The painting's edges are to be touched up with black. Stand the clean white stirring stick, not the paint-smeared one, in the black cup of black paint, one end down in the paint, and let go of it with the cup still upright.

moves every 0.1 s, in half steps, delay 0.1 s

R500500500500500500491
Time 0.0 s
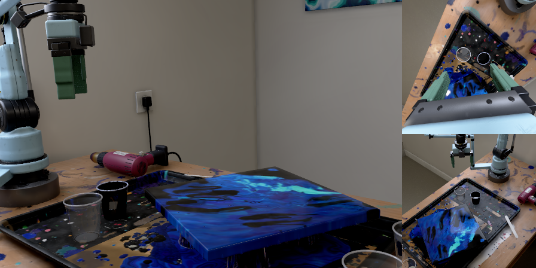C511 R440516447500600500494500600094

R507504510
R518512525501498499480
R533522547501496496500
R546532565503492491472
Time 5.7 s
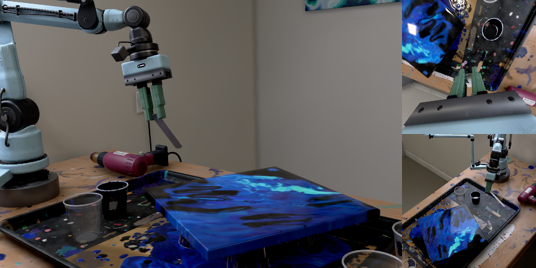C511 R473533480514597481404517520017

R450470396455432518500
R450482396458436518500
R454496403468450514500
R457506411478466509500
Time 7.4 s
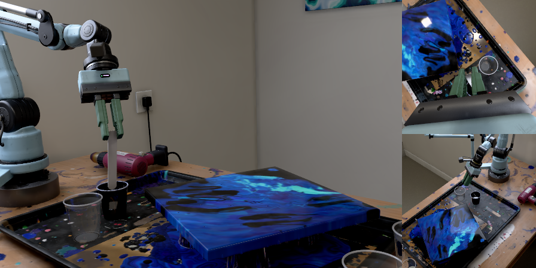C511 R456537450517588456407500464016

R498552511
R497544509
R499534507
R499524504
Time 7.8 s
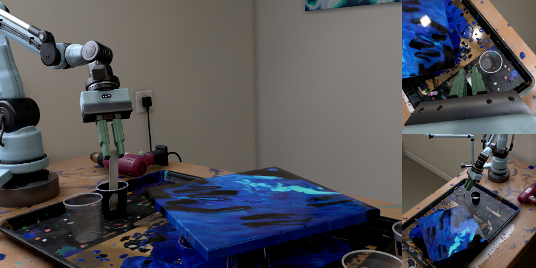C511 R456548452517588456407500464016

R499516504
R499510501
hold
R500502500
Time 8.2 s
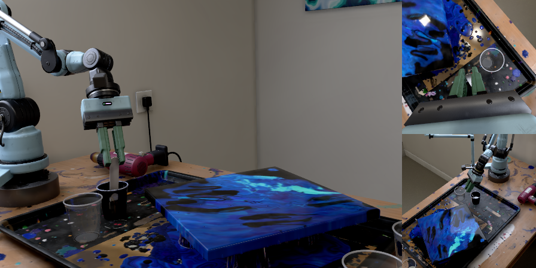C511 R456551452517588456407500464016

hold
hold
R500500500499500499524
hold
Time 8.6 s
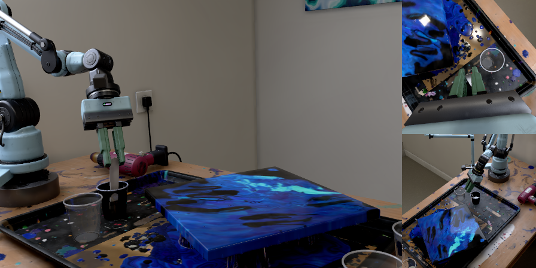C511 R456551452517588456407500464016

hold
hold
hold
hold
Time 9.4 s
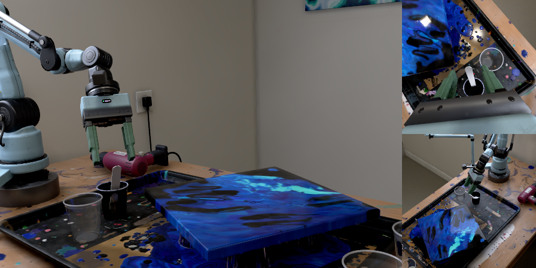C511 R455549454517588455407500464065

R489426523500500500512
R489414523
R492416517500500500512
R495430514
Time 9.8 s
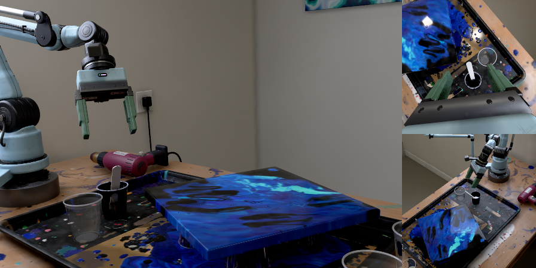C511 R453534458518588455407500464089

R496454507
R500478503
hold
hold
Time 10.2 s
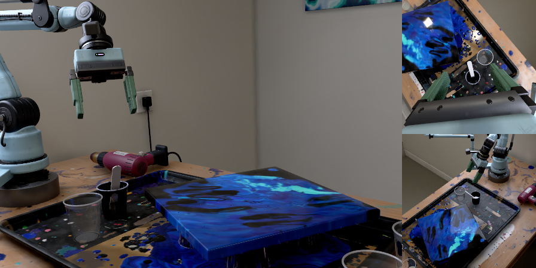C511 R453526459517588455407500464094

hold
hold
hold
hold
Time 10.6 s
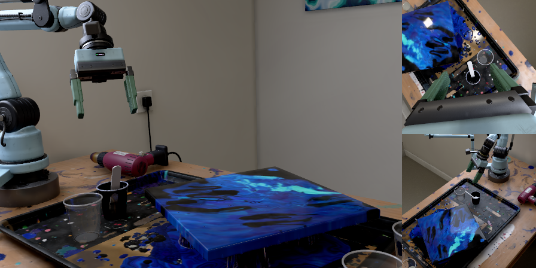C511 R453526459518588455407500464094

hold
hold
hold
hold
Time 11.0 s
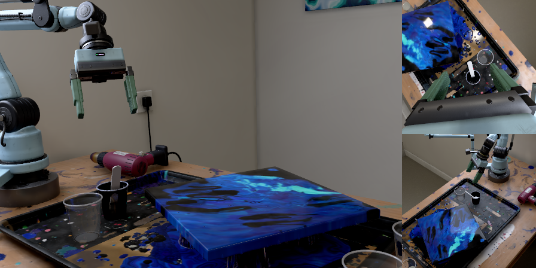C511 R453526459518588455407500464094

hold
hold
hold
hold
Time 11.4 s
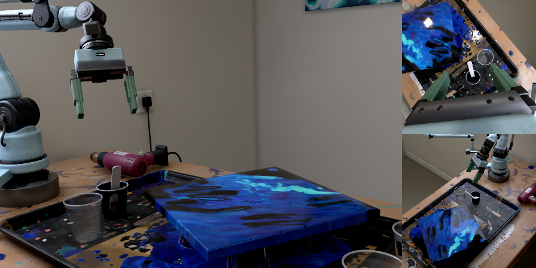C511 R453526459518588455407500464094

hold
hold
hold
hold
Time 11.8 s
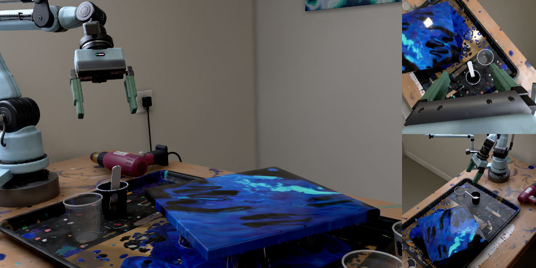C511 R453526459518588455407500464094

done
